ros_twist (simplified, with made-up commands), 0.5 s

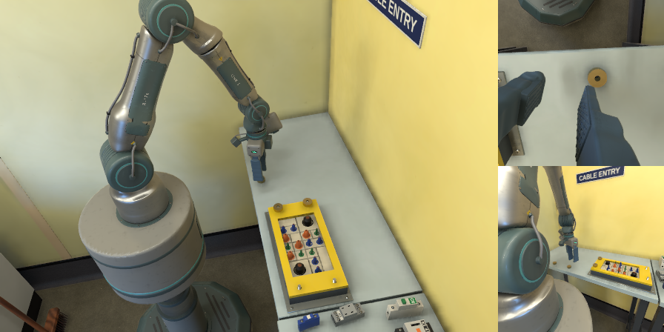R 429 -3 86, 0 0 -100, 62 79 0, 40. Base. Camera 40 -889 973, 27 69 -67, 89 -45 -11

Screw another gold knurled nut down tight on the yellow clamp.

twist: {linear: {x: 0.012, y: 0.075, z: -0.059}, angular: {x: 0.00, y: 0.01, z: 0.88}}
gripper: {position: 0.040}
cmd_vel: {linear: {x: 0.000, y: 0.000}, angular: {z: 0.000}}
